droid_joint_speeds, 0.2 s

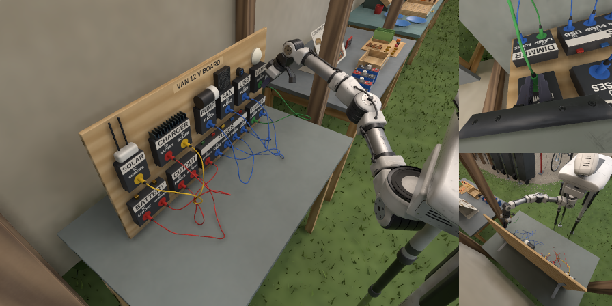R joints 57 105 -85 44 103 -75 -12, 904 -374 287, 50 1 -87, -1 100 0, 12. Torso joints 665. Base. Camera 328 646 946, 45 -58 -68, -80 -60 -1

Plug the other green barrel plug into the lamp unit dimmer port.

[-0.19, -0.02, -0.01, -0.31, -0.03, -0.03, -0.12, 1.00, 0.000, 0.000, 0.000, 0.00]
